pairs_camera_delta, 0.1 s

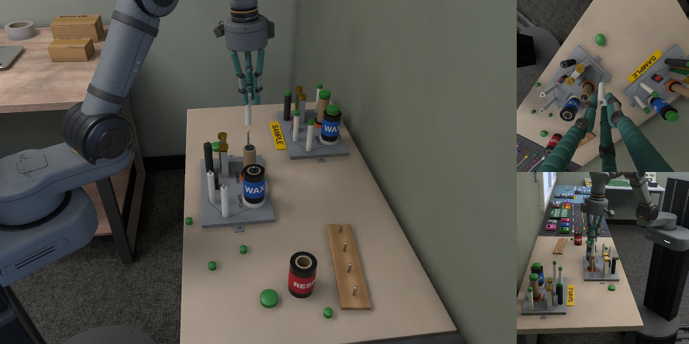R -19 -194 1044, 6 81 59, -4 -59 81, 19. Base. Camera 718, 0 -78 -62

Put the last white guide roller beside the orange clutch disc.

position x=-1 y=+10 z=+9 rotation rx=+0.3 ry=-0.1 rz=+0.1 grip=-7 | base forward=+0 left=+0 turn_left=+0.0
